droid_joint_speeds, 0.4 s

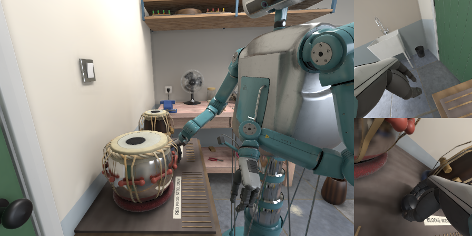R joints 18 29 -52 93 -8 -77 89, 417 -230 39, 0 0 -100, 82 -58 0, 43, tips 15 17 124, 21 75 125, 4 75 125. L joints -13 18 -37 127 -39 -112 125, 271 238 139, 34 0 -94, 0 -100 0, 11, tips 15 -29 125, 15 -65 126, 6 -44 74. Torso joints 426. Base. Camera 482 638 526, -10 -96 -27, -99 11 -3

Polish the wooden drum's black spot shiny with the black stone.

[0.04, 0.10, -0.01, 0.23, 0.10, -0.15, -0.05, 0.72, 0.004, 0.031, -0.016, -0.001, -0.025, -0.010, 0.002, -0.018, -0.005, 0.00, 0.00, 0.00, 0.00, 0.00, 0.00, 0.00, 0.89, 0.000, 0.000, 0.000, 0.000, 0.000, 0.000, 0.000, 0.000, 0.000, 0.001, 0.000, 0.000, 0.000]
